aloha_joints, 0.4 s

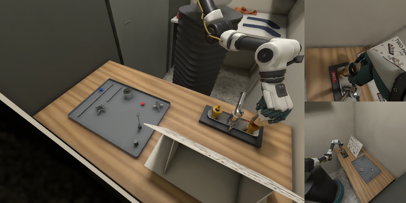R joints 46 -3 60 -7 -70 9, 674 -219 144, -1 0 -100, 99 -12 -1, 30, tips 15 15 124, 15 75 125, 6 45 63, -10 43 56, -22 42 51. Torso joints 448. Base. Camera 805 -705 589, -61 20 -76, 36 93 -4
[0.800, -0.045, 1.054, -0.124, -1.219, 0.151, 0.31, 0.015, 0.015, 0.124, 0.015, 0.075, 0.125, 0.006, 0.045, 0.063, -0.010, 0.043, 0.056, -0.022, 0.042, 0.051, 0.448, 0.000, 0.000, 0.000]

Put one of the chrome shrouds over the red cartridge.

[0.782, -0.045, 1.030, -0.122, -1.167, 0.151, 0.16, 0.015, 0.028, 0.123, 0.016, 0.063, 0.124, 0.006, 0.045, 0.062, -0.010, 0.043, 0.056, -0.022, 0.042, 0.051, 0.448, 0.000, 0.000, 0.000]
